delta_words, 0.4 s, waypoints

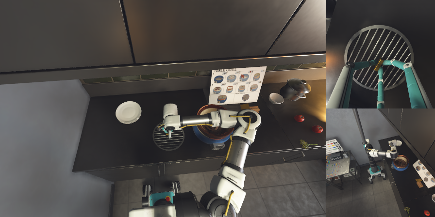R 36 931 404, -1 100 0, -8 0 100, 13, tips 0 -16 200, 10 6 199, -9 6 199. Base. Head -6 56. Camera 1852, 0 83 55, 100 0 0

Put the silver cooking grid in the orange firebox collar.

R up 8 open 21t500533486i468479482m532478482 B500500500 E500500
